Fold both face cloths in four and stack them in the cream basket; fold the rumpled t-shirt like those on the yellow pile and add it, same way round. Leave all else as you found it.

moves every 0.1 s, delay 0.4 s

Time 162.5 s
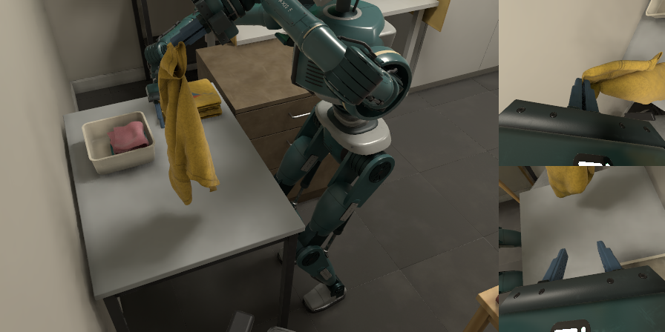C543 R444704512521574436407496464056e467665615 L461612463418546467543589517003e547607422

R501498488494499497500 L500493501
R500499494497500498500 L500496500
hold
hold
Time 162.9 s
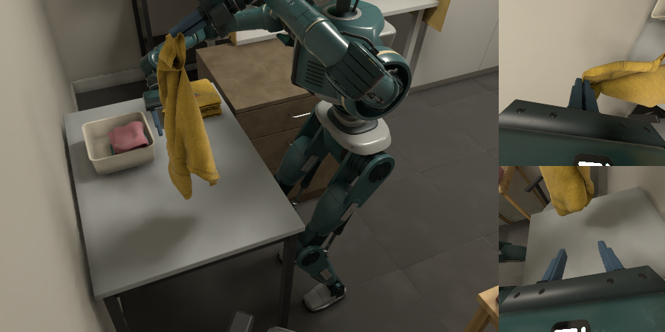C543 R444703502529559425407499463059e466672609 L461607464416543466540590516003e548604424

hold
R500500500
hold
hold
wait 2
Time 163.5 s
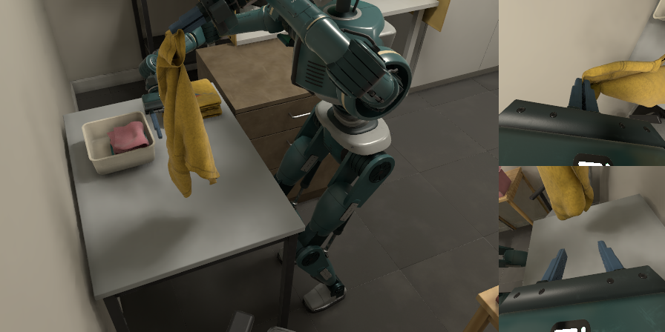C543 R444703501530557424407500463059e466673608 L461606464416543466539591516003e548604424

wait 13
R501503492499500500500
R501507483497500499495
R502510474495500498500
R502511469493500497492 L500500500
R503512468493500497500e501514474
R504512469493500497496e502513474
R504510471493500498500
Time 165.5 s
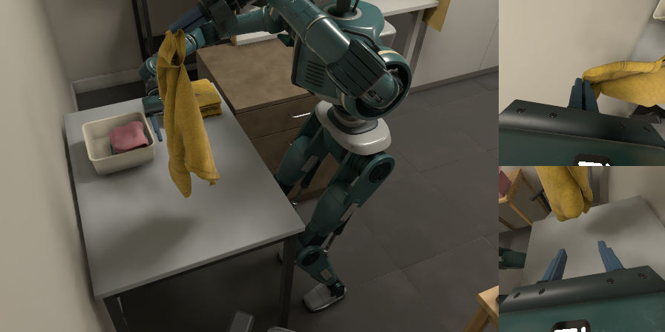C543 R445704496531554422407500463054e466676602 L461606464416543466539590516003e548604424

R505508473493500497500
R506506475494500498500
R508505477496500498500
R508505478497501499500
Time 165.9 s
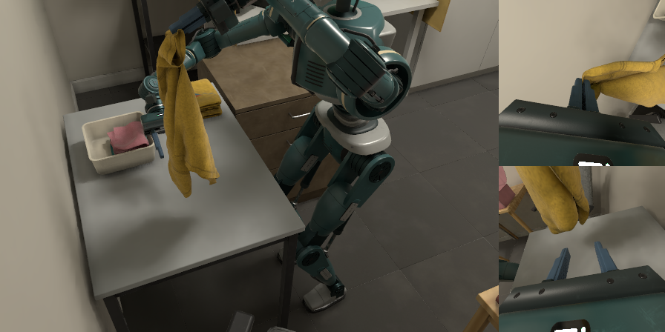C543 R446709484534546418407500462047e466681594 L461606464416543466539591516003e548604424

R508504479
R508503480498500500500
R507503481498500499500
R507503482e502501485
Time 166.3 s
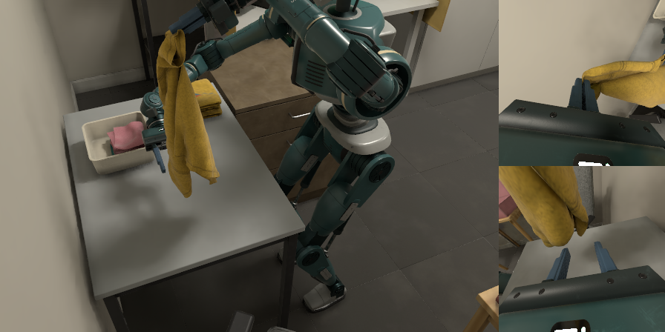C543 R449712472535537414408500462047e469687582 L461606464416543466539590516003e548604424

R506503484499500499500e502500486
R506502484498500500500e503501486
R506502485498500500500
R505501489
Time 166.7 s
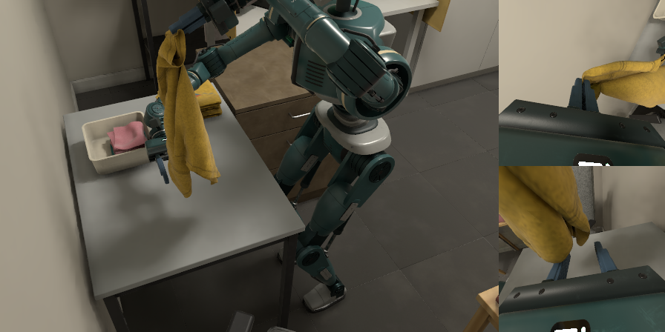C543 R452714463535534413407500462047e470689575 L461606464416543466539590516003e548604424

R503500493499500499500
R501500497
hold
hold
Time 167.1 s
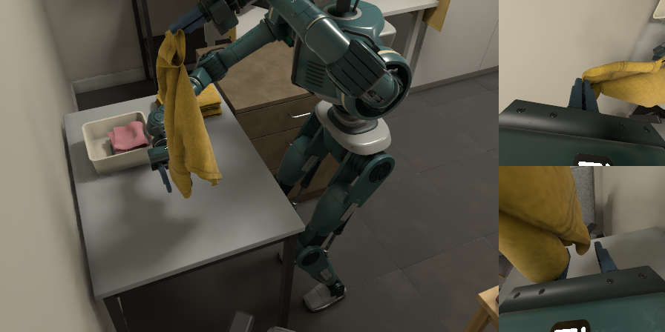C543 R454714457536532412407500462047e471689571 L461606464416543466539591516003e548604424

hold
hold
hold
hold
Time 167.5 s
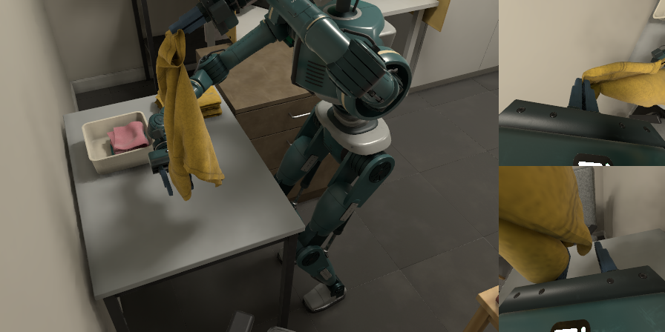C543 R455714455536531412407500462047e472690569 L461606464416543466539591516003e548604424

hold
hold
hold
hold
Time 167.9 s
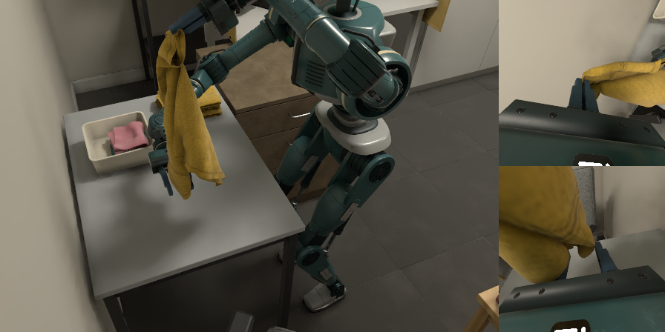C543 R455714455536531412407500462047e472690569 L461606464416543466539590516003e548604424

hold
R501499496496500499500
R502498493492500497500
R503499493490501496500
R502499495491501496500
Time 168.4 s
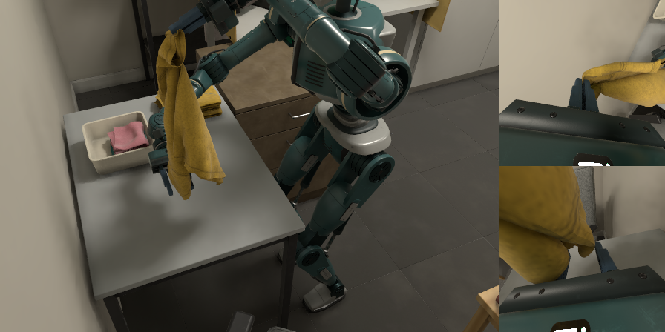C543 R455714455536531412407500462047e472690569 L461606464416543466539590516003e548604424

R500499497494500497500
R500499499
hold
R500501501500501500487
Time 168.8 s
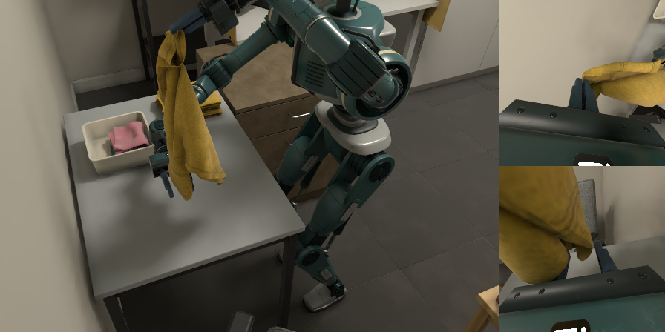C543 R455714453536518409407500463047e476694566 L461606464416543466539590516003e548604424

hold
R500500500
hold
hold
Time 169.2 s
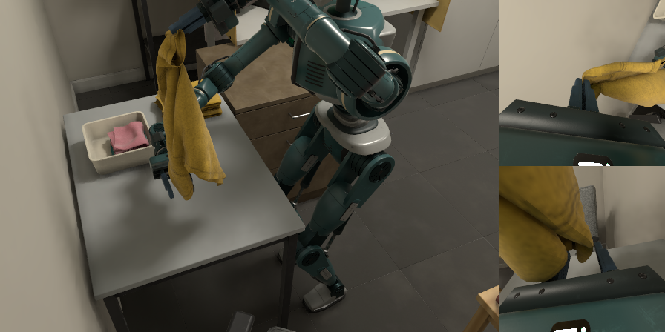C543 R455714452537516408407500463047e476695565 L461606464416543466539591516003e548604424

hold
hold
hold
R500500500500500500490
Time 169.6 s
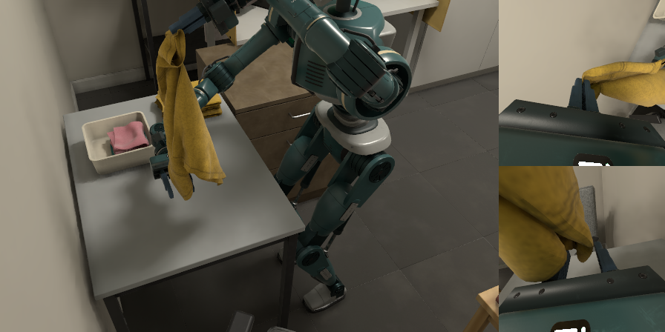C543 R455714452536515408407500463039e476695565 L461606464416543466539591516003e548604424

hold
R500500500500500500497
hold
R500500500500500500490
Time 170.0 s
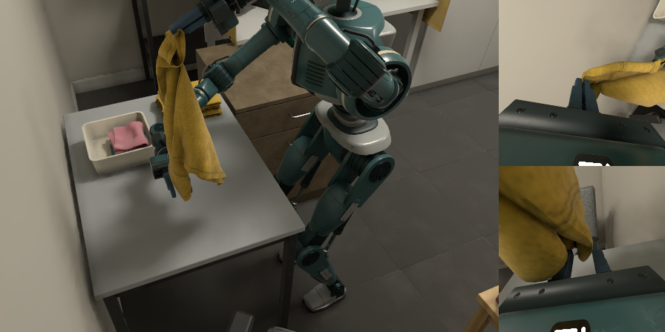C543 R455714452536515408407500463025e476695565 L461606464416543466539591516003e548604424

hold
R500500500500500500497
hold
R500500500500500500495
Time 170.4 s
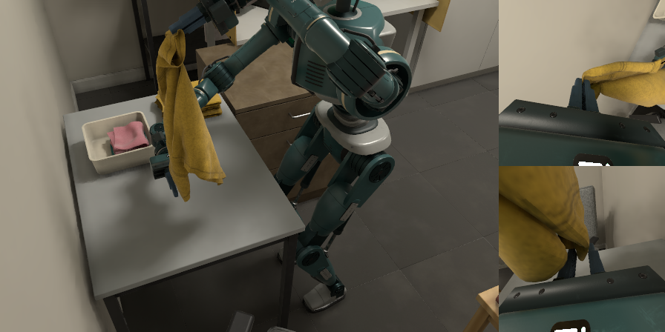C543 R455714452536515408407500463013e476695565 L461606464416543466539591516003e548604424

R500500500500500500495
hold
hold
hold
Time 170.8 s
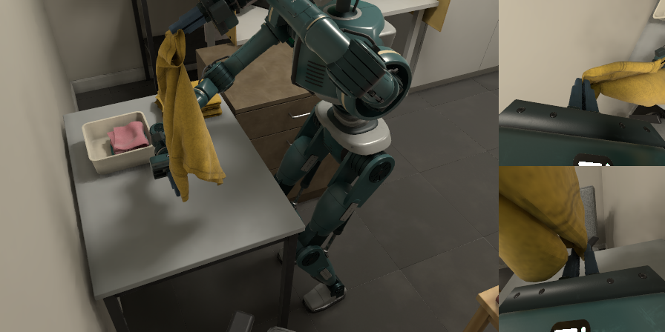C543 R455714452536515408407500463006e476695565 L461606464416543466539591516003e548604424

hold
hold
hold
hold
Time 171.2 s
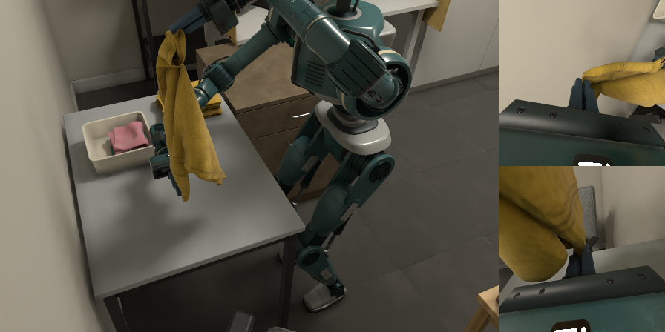C543 R455714452536515408407500463003e476695565 L461606464416543466539591516003e548604424

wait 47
R497500508501500502500 L501501498500501501500
R493499516502500504500 L501502495
R490498525503500506500 L501502493501502500500
R488497530504500507500e488492530 L501503492
R487496532505500507500 L502503491501502500500
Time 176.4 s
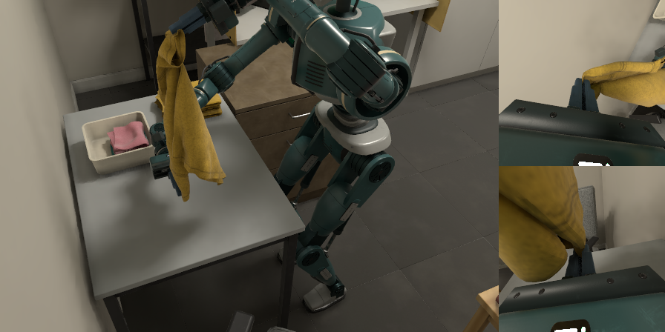C543 R455714453536516408407500463003e476695567 L461606464416542466539591516003e549604424

R487494530504500507500 L501503491501502500500
R487493530504500507500 L501503490501502500500
R487492530504500507500 L501503490501502500500
R488491529504500507500 L502503491501502500500
